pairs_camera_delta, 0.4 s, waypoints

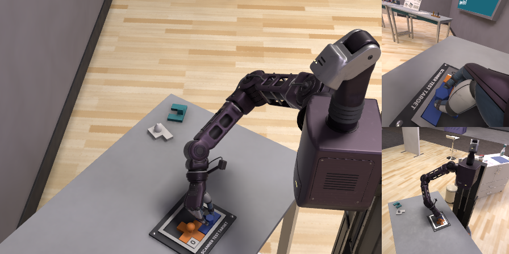R 52 267 1517, 43 80 43, -50 60 -63, 10, tips 13 23 104, 13 55 106, 5 38 53, -8 36 47, -19 35 42. Base. Camera 1282, -1 -72 -69

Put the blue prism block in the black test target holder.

position x=+0 y=+0 z=+0 grip=+20 thumb thumb_x=+0 thumb_y=-16 thumb_z=+0 index index_x=+0 index_y=+18 index_z=-1 middle middle_x=+0 middle_y=-1 middle_z=+5 ring ring_x=+0 ring_y=+0 ring_z=+3 little little_x=+1 little_y=-2 little_z=+2 | base forward=+0 left=+0 turn_left=+0.0
